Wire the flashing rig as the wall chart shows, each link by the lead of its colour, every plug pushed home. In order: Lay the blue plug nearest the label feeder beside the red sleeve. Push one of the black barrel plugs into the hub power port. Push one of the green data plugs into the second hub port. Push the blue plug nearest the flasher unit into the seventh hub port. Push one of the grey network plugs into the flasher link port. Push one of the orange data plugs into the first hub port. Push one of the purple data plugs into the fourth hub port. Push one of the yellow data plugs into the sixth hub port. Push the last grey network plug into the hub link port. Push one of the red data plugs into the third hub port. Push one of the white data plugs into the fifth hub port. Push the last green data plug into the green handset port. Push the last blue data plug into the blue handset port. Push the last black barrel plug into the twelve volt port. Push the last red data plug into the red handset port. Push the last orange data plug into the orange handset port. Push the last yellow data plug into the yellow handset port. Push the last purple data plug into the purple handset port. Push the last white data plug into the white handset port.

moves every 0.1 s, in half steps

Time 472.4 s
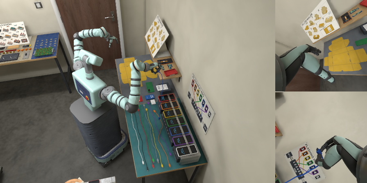C548 R528750518552585502576453546003t513527591i515548592m505537553e478779461 L430786657499600500427499432080t513510603i518411604m503410605e346766665

R510496552499490498500 B495501477
R512496553501490497500 B495501477
R513496555502490499500 B495501477
R515496554500492500500 B495501476
R514498552499492498500 B495501476
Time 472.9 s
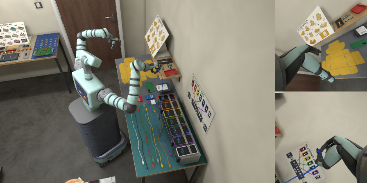C548 R528749518552585502576453545003t513527591i515548592m505537553e475777459 L437786651499600500421499439080t513510603i518411604m503410605e354766666

R512498553499490498500 B495500476
R513496555502490499500e522490531 B495500476
R515496554502490499500 B495501475
R513496555499490498500 B495501475
R511496555499490498500 B495501476
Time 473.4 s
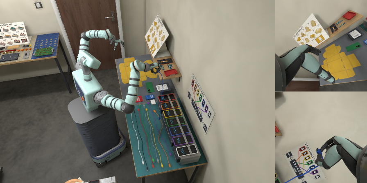C548 R528749518552585501576453545003t513527591i515548592m505537553e471775458 L444786643499600500415499447080t513510603i518411604m503410605e363766667

R513496555502490499500 B495501476
R513496555502490499500 B495501476
R513498555500490500500 B495501476
R514498552499490498500 B495501477
R512496551501490497500 B495500477
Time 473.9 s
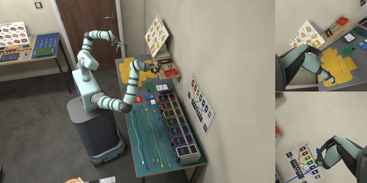C548 R528750518552585501576453545003t513527591i515548592m505537553e467773458 L450786636499600500411499455080t513510603i518411604m503410605e372766667

R511496549500490500500 B495500477
R513498548500490500500 B495501478
R513496548501492497500 B495501479
R511496549501492497500 B495501479
R511496549500492500500 B496501479
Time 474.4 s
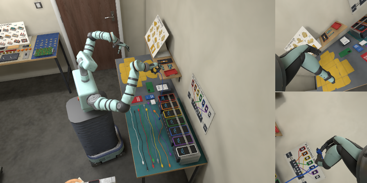C548 R528750518552585502575453545003t513527591i515548592m505537553e463773458 L455786628499600500407499463080t513510603i518411604m503410605e379766665

R510496545500492500500 B496501480
R511498543499492498500 B496500481
R510498541501492497500 B496500481
R509496537502492499500 B496501482
R508496535500494500500 B496501483
